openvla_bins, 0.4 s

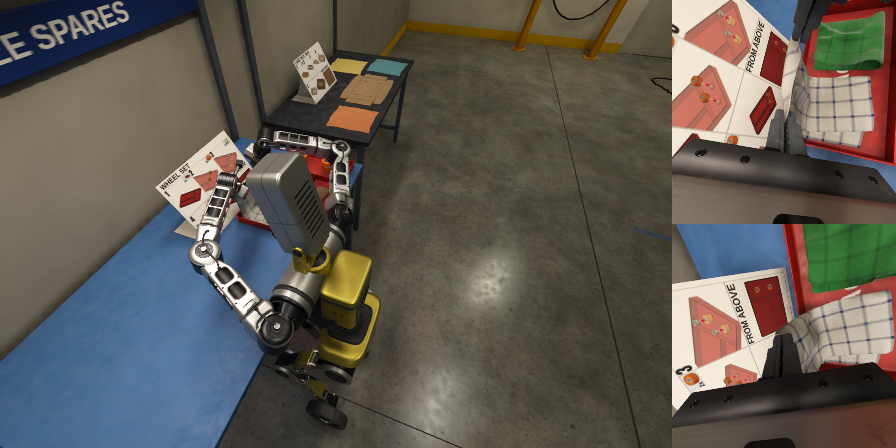R -350 -231 1340, -40 45 80, 84 53 12, 2. L -397 -140 1259, -13 1 99, 85 52 11, 3. Base. Camera 1005, 0 -68 -74

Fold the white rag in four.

122 130 133 128 128 128 0 123 130 133 127 127 128 11 128 128 128
